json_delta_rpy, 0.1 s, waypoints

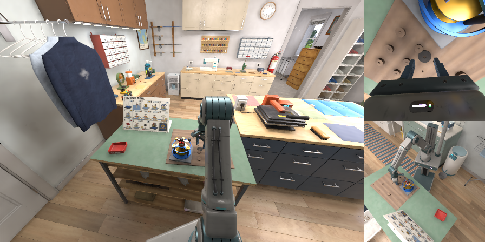R 568 -202 893, -1 1 -100, 91 42 0, 50. Base. Camera 23 123 1540, 78 -26 -57, -31 -95 0

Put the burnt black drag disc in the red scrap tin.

{"arm": {"position": {"x": 0.0, "y": -0.2, "z": -20.6}, "rotation": {"roll": -0.3, "pitch": -0.1, "yaw": -0.3}}}
